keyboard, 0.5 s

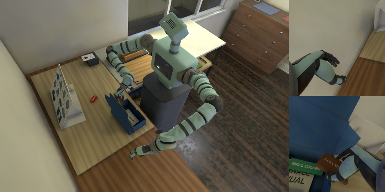R -104 1113 796, 11 94 -32, -95 0 -32, 31, tips 13 9 105, 13 68 105, 5 37 53. L 38 904 297, -27 96 -11, 92 29 26, 40, tips 13 -13 105, 18 -66 105, 4 -65 105. Base. Camera 2050, 7 79 61, 100 -9 0

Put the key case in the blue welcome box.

R> d87 f4 s77 q14 x15
